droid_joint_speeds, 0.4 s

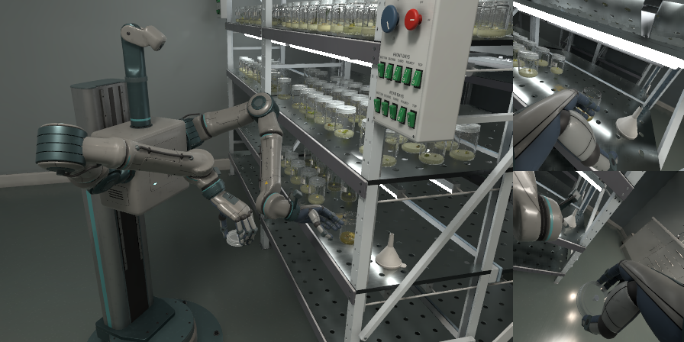R joints 140 48 49 137 53 68 -115, 443 -86 163, 0 0 -100, 99 13 0, 56, tips 15 12 123, 21 84 123, 3 82 123, -12 73 119, -27 76 107. L joints 117 20 34 106 -105 -96 -123, 632 189 96, 85 -4 -53, -5 -100 0, 76, tips 15 -2 122, 21 -93 122, 4 -93 123, -12 -94 120, -28 -96 101. Torso joints 501. Camera 940 -923 729, -43 83 -36, 88 47 0

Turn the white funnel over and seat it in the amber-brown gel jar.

[0.00, 0.00, 0.00, 0.00, 0.00, 0.00, 0.00, 0.56, 0.000, 0.000, 0.000, 0.000, 0.000, 0.000, 0.000, 0.000, 0.000, 0.000, 0.000, 0.000, 0.000, 0.000, 0.000, -0.35, -0.30, 0.04, -0.70, 0.12, -0.18, 0.26, 0.52, 0.000, -0.019, 0.000, 0.000, 0.032, 0.001, 0.000, 0.034, 0.000, 0.000, 0.033, 0.000, 0.000, 0.029, 0.009, 0.000]
